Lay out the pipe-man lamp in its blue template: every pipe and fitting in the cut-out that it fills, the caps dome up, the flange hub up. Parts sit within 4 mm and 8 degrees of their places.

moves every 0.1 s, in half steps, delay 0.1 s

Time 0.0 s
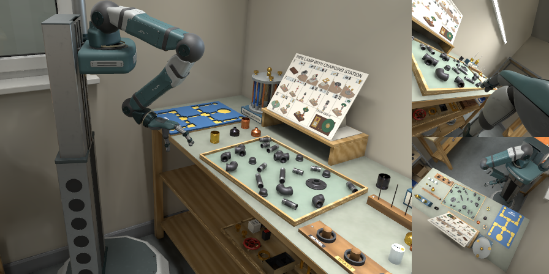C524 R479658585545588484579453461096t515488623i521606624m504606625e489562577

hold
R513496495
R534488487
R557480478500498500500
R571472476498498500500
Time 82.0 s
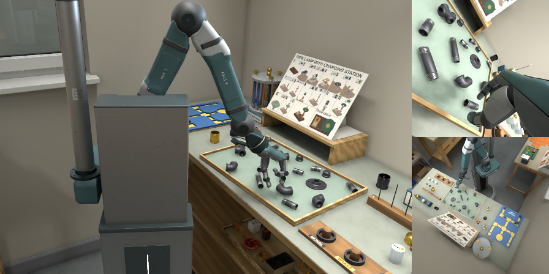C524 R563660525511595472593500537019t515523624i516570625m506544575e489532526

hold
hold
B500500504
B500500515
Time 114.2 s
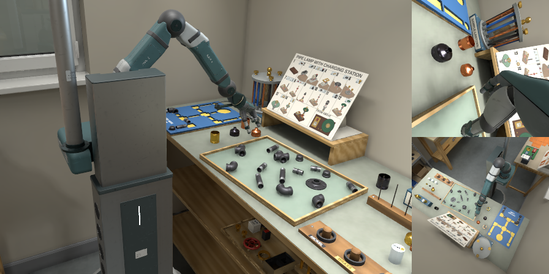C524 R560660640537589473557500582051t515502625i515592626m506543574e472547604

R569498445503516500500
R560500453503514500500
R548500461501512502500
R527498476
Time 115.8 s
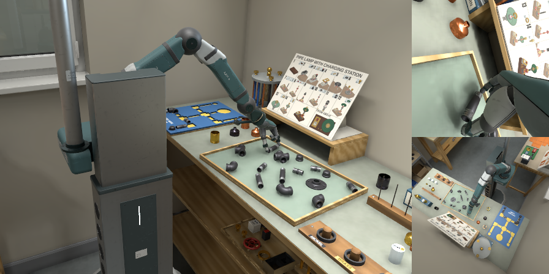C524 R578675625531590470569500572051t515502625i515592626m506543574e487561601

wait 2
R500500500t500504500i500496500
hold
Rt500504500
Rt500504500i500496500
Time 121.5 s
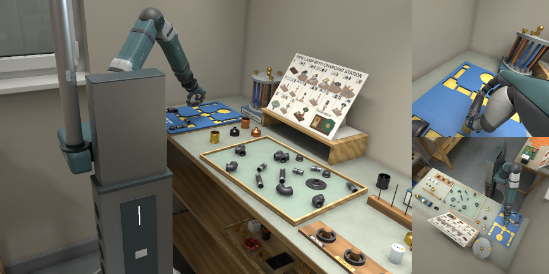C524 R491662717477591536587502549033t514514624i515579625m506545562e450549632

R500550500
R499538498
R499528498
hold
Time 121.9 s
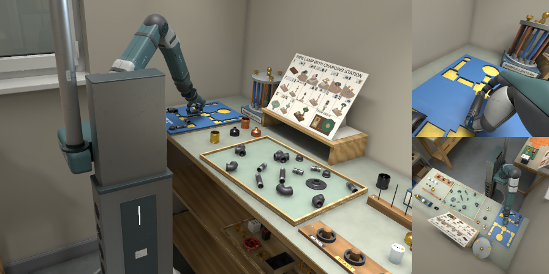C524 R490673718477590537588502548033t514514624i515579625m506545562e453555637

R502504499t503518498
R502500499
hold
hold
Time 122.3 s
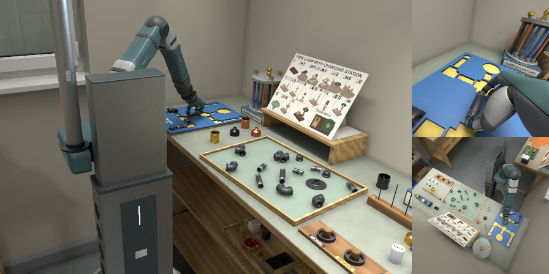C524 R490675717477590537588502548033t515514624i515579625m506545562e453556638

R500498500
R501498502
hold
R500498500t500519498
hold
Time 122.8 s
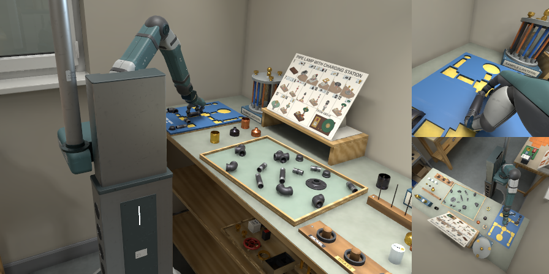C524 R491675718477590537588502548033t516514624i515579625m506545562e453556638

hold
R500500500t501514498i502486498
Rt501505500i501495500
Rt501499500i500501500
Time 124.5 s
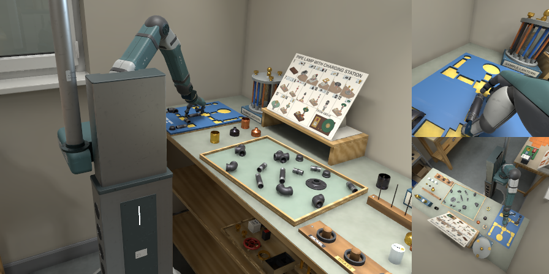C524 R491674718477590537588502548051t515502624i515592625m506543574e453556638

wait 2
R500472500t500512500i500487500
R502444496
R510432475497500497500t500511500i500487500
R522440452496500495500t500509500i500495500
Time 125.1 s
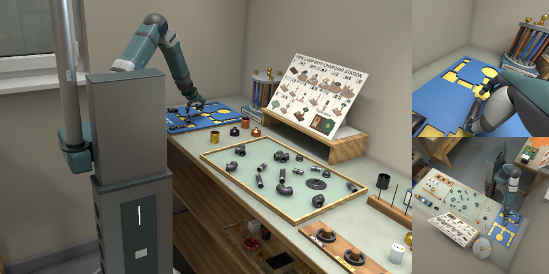C524 R491668717477590537588502548038t515510625i515582625m506543574e452552635

R536462429492502494500t500502500i500496500
R546486409489502491500t500502500
R550498400489504491500t500499500i500499500
R551500397489504491500t501505500i501495500
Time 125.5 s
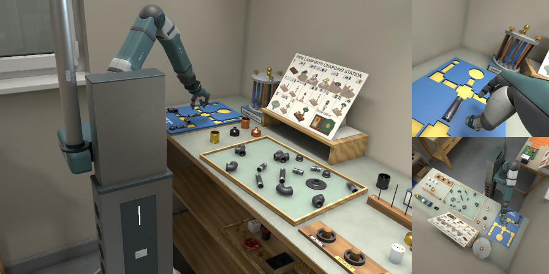C524 R498660703482593533588500547029t515516625i515576625m506543574e451544625

R551500397488504492500t500503500i500499500
R552500398488506492500t501507499i501494499
R553500397488506492500t500500499i500502500
R554500394485506492500t500499500
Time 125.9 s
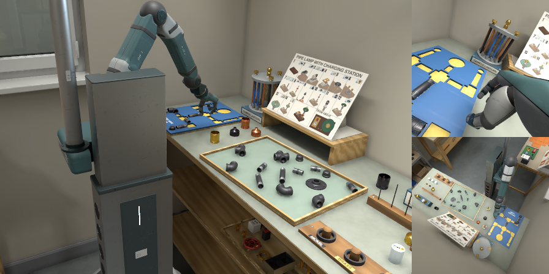C524 R508660682490596526590498544023t515520624i516573625m506543574e453540616

R552498396486506493500i499503501
R552500396486508493500
R555500396486508493500
R554500394485508495500
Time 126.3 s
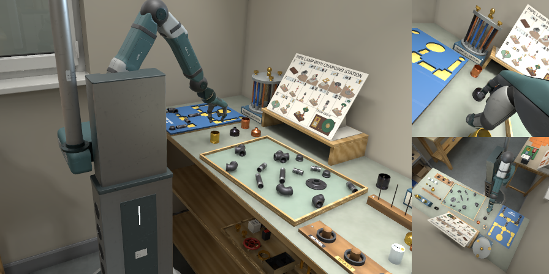C524 R519660660496598517592497539025t515519624i515575626m506543574e456538607

R554500394486508496500
R554500394486508496500
R553498397486508496500
R549498401487508498500
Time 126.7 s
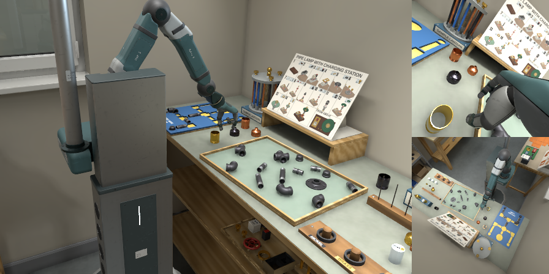C524 R530660639500600507594498534025t515519624i515575626m506543574e459537600

R546500409487506498500
R541500419489506499500
R534500430492504499500
R528500441492504499500
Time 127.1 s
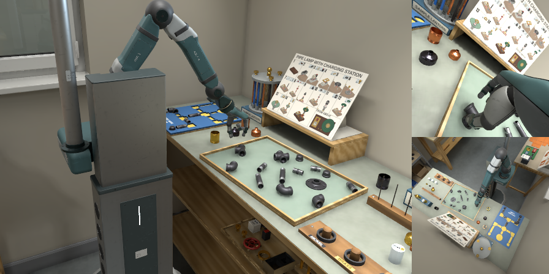C524 R540660620501600499595499530025t515519624i515575626m506543574e462537594

R516500464
R508500485
hold
hold
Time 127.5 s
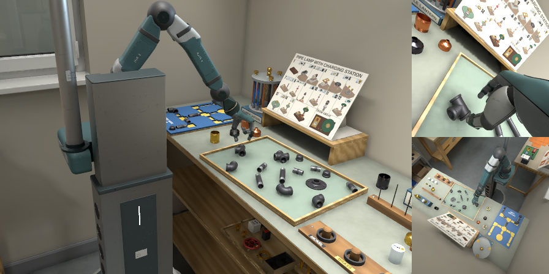C524 R544660612501600495596500528025t515519624i515575626m506543574e464538591

R499522496
R499546496
R499556498
R500550500
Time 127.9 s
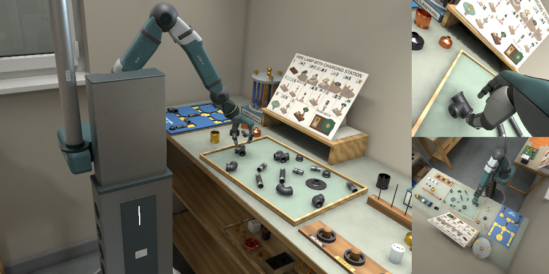C524 R543665612501600495596500528025t515519624i515575626m506543574e467540592

R499540498
R499530498
R500518500
hold
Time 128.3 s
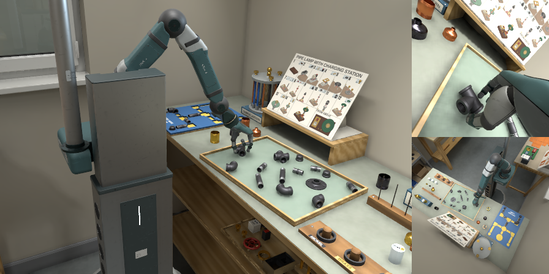C524 R543674611501600495596500528025t515519624i515575626m506543574e473545593

hold
hold
Rt500506500i500494500
hold
Ri500494500
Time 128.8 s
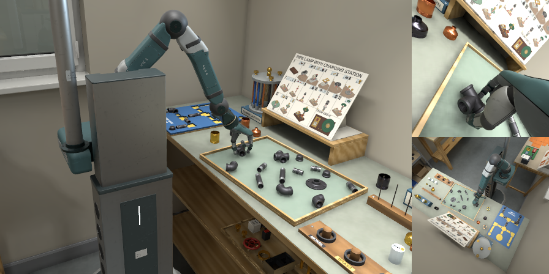C524 R544675612501600495596500528024t515520624i515574626m506543574e474545593

Rt500504500i500493500
Rt500504500i500493500
Rt500500499i500497499
Rt500508498i501491497m500500499
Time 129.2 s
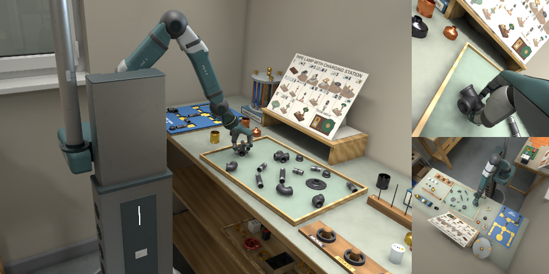C524 R544675612501600495596500528016t515524625i515567626m506543574e474545593

Rt501517495i502484494m500500497
Rt502524493i504478492
Rm500500497
Rt501516496i502486496m500500497
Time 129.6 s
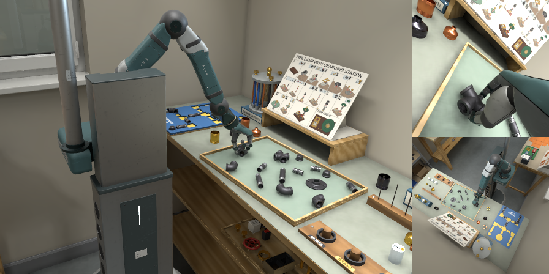C524 R544675612501600495596500528014t515525624i515565625m506544572e474545593

Rt501511498i500490498m500500497
Rm500500497
Rm500500497
Ri502489497m500500497
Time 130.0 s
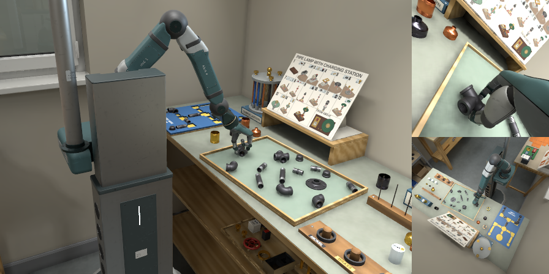C524 R543675612501600495596500528014t515526624i515566626m507544568e474545593

R500490500
R500472500m500500497
R497450503497496500500
R495432507494490502500
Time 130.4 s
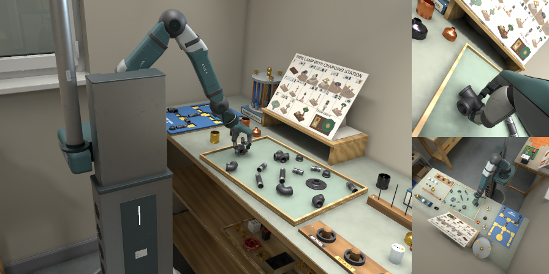C524 R544672612501600495596500528014t515525624i516565626m507544565e472544593

R489426518487478506500t502514497i501487496m500501499
R481430533478462511500t502517496i502484495
R475444544472450514500t503519495i503482494
R470460548471444515500t503522493i504479492
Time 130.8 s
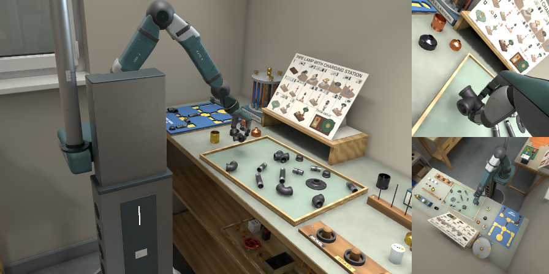C524 R541658615499599485590508543014t515526624i515565625m507544563e461537592

R470476548472442517500t503524492i504477491
R470486548474442515500t502525492i503476491
R469494546475442514500
R469498546476442515500t503525492
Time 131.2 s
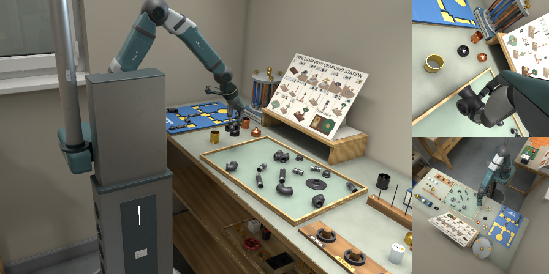C524 R535652623499593464564528572013t516526624i517565625m507545563e458536596

R466502546476442515500
R466502546479440516500
R467502545481440514500
R468500542481440514500
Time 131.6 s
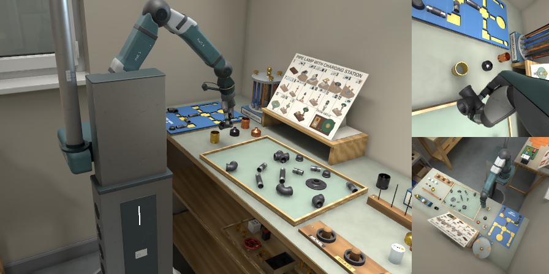C524 R528652632509586450525547585013t516526624i515565625m507545563e458537601

R466502540482440516500
R466500540485440516500
R468500539485438516500
R468500539486438518500
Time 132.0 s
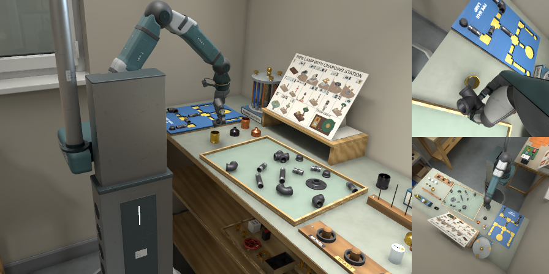C524 R522652640524581446481558579013t516526624i515565625m507545563e459539607

R468500539486440518500
R469500538487440519500
R468498536489440521500
R469500535490440522500
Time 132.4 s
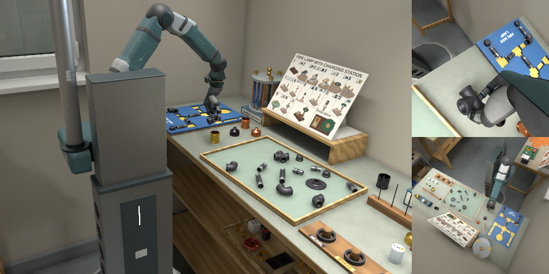C524 R516651649537580452442560556013t516526624i515565625m507545563e460542614

R471498536490440522500
R471498536491440524500
R471498536493440525500t501525491
R471498536494442527500
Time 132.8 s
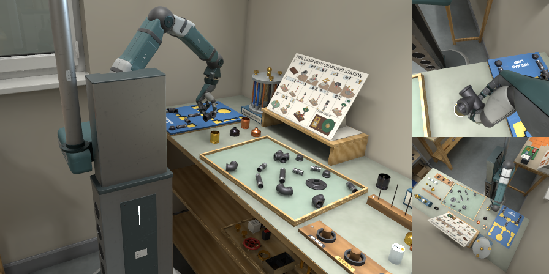C524 R509651657542584465416550519013t516526624i515565625m507545563e460546621

R471500536495442528500
R472498538495442531500
R472498538495444531500
R473498539496444532500
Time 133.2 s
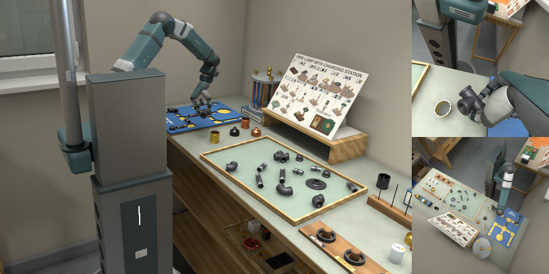C524 R503651665537590478408532478013t515527624i515565625m507545563e460551628

R472504541496444535500
R472512541498446537500
R476528537498454534500
R483546529500464527500
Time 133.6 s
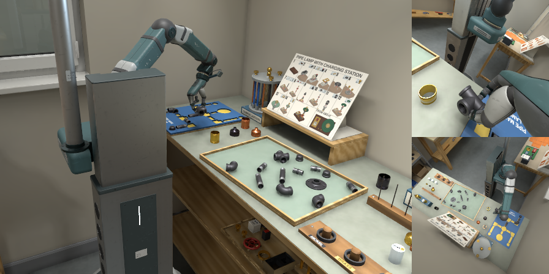C524 R496653674519597488420508441013t515527624i515565625m507545563e460559637

R489544518500478518500
R494522508
hold
hold
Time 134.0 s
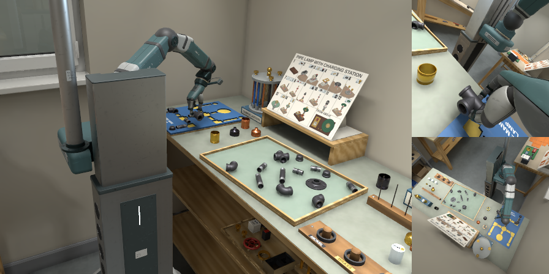C524 R493660679507599489431497428013t515527624i515565625m507545563e462568643

hold
R500500500500500500500 B504500500
B517500501
B532500502
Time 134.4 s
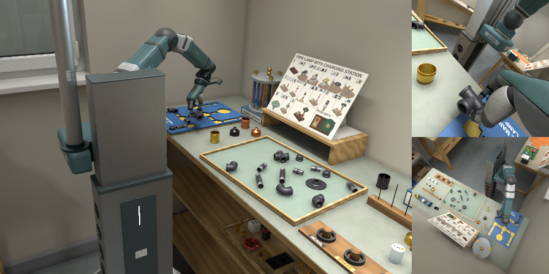C524 R493660679507599489431497428013t515527624i515565625m507545563e461568643

B541500503
B539500503
B528500502
hold
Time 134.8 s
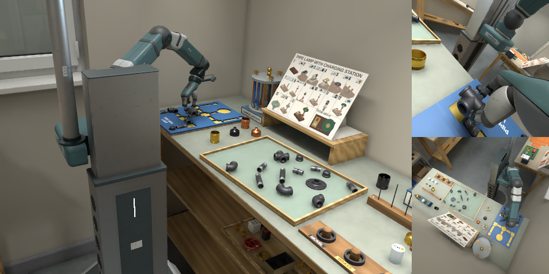C524 R484660693508599489432497427013t515527624i515565625m507545563e454568656

hold
hold
hold
hold
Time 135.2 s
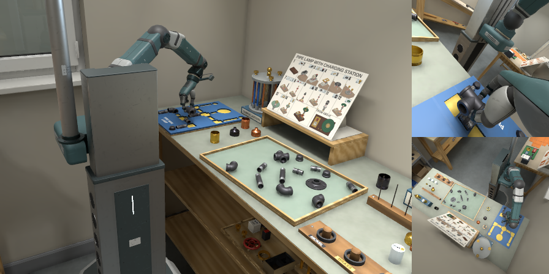C524 R483660695507599490432497427013t515527624i515565625m507545563e452568659

hold
hold
hold
R487500525497500497500t503524492
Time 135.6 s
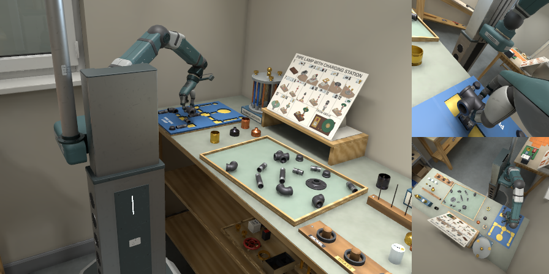C524 R483660695508599489432497427013t515527624i515565625m507545563e452568659

R474500549493498495500
R461500568489498494500
R459506572489498491500
R468524557493500492500
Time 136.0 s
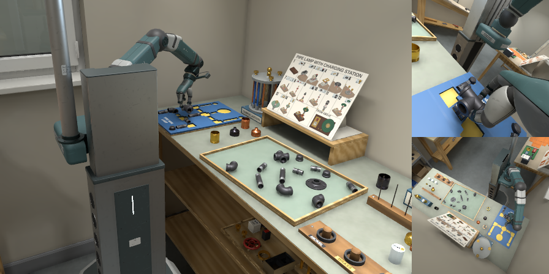C524 R478660704511598485432496426013t515527624i515565625m507545563e449574664

R479542537496500495500
R492550518
R500546506500500500500
R502534499
